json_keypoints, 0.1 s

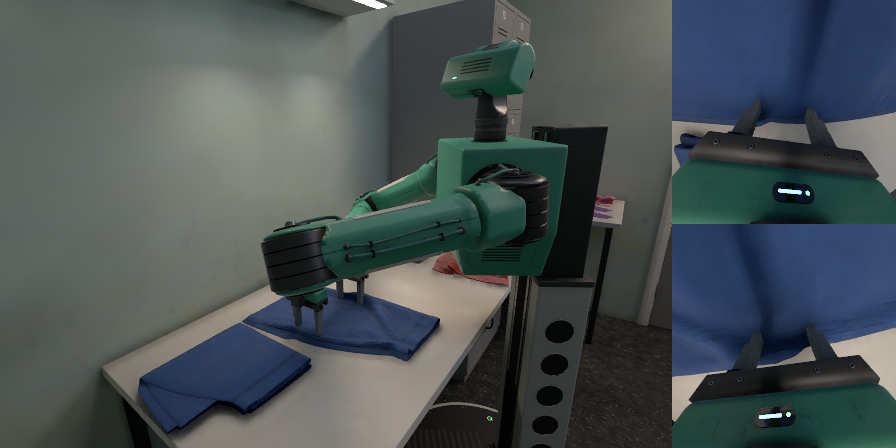R 410 -96 26, 1 0 -100, 85 -52 0, 65. L 511 74 30, 0 0 -100, -85 52 0, 65. Base. Camera 314 909 572, 12 -95 -29, -99 -12 -4
{"right": {"points": [409.6, -96.2, 146.0, 373.9, -73.5, 25.9, 446.7, -118.1, 26.2]}, "left": {"points": [510.6, 73.5, 150.1, 474.9, 96.0, 30.0, 547.4, 52.0, 30.2]}, "base": [0.0, 0.0, 0.000]}

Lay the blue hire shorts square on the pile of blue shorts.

{"right": {"points": [409.5, -97.5, 137.3, 373.9, -74.7, 17.1, 446.6, -119.2, 17.4]}, "left": {"points": [510.5, 73.4, 141.3, 474.9, 95.8, 21.2, 547.3, 51.8, 21.4]}, "base": [-0.1, -0.1, 0.000]}
